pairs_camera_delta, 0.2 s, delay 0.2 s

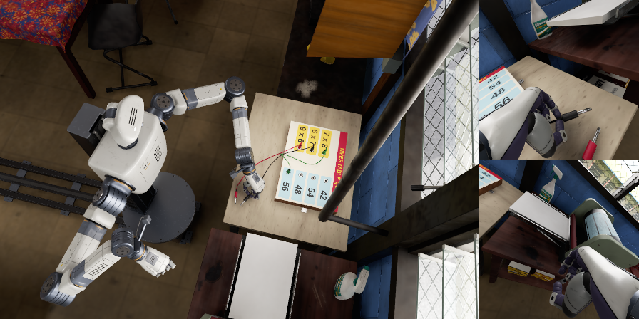R -280 375 1344, -3 40 92, 89 43 -16, 6, tips 17 32 107, 18 63 108, 6 43 74, -10 40 66, -21 39 60. L 48 171 1724, -24 61 75, -78 -58 22, 0, tips 18 -36 106, 19 -54 108, 6 -45 65, -10 -42 58, -21 -41 52. Base. Camera 1682, 3 -40 -92

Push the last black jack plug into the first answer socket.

R: position x=+0 y=+0 z=+0 grip=+1 thumb thumb_x=+0 thumb_y=+0 thumb_z=-1 index index_x=+0 index_y=+0 index_z=+0 middle middle_x=+0 middle_y=+0 middle_z=+0 ring ring_x=+0 ring_y=+0 ring_z=+0 little little_x=+0 little_y=+0 little_z=+0 | L: position x=+12 y=-20 z=-31 rotation rx=+4.1 ry=+5.0 rz=-0.4 thumb thumb_x=+1 thumb_y=-3 thumb_z=-2 index index_x=+1 index_y=+3 index_z=-2 middle middle_x=+0 middle_y=+0 middle_z=+0 ring ring_x=+0 ring_y=+0 ring_z=+0 little little_x=+1 little_y=+0 little_z=+0
